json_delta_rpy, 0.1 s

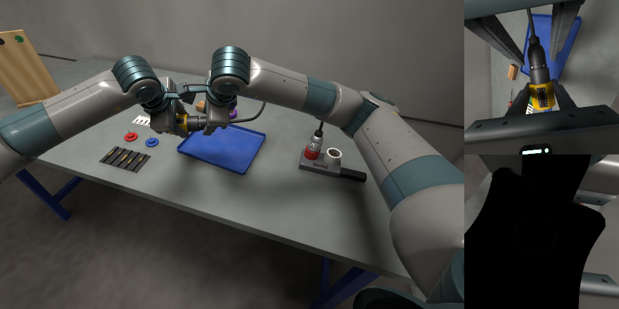R 665 -146 990, 57 8 -82, 81 -24 54, 58. L 698 -81 970, 46 -32 -83, -80 25 -54, 54. Camera 134 -29 1385, 67 -25 -70, -34 -94 0

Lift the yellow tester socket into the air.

{"right": {"position": {"x": 1.9, "y": 0.2, "z": -2.6}}, "left": {"grip": 0.35}}
